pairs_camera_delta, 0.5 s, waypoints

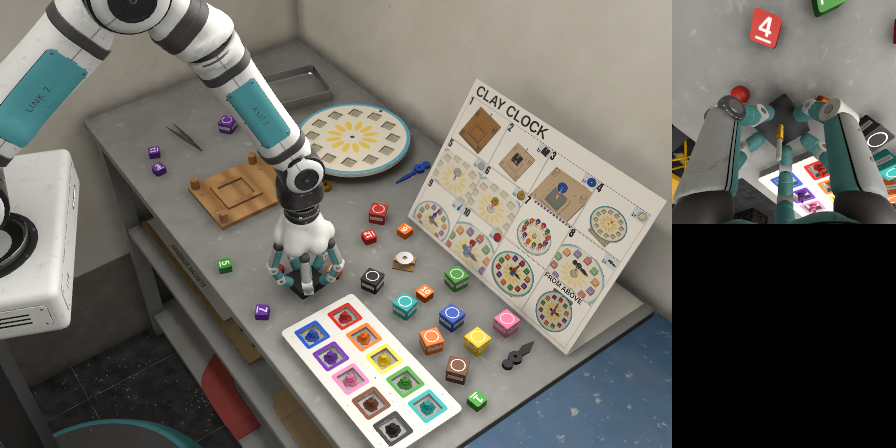R -52 91 1403, 3 73 69, 62 52 -58, 47, tips 0 -32 145, 29 -9 145, 16 26 145, -16 27 145, -32 -10 146. Base. Camera 1838, -3 -73 -69

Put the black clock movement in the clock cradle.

position x=-42 y=-74 z=+25 rotation rx=+0.0 ry=+0.7 rz=+0.7 grip=-23 thumb thumb_x=+0 thumb_y=+8 thumb_z=-3 index index_x=-13 index_y=+4 index_z=-6 middle middle_x=-5 middle_y=-11 middle_z=-5 ring ring_x=+5 ring_y=-13 ring_z=-5 little little_x=+17 little_y=+4 little_z=-7
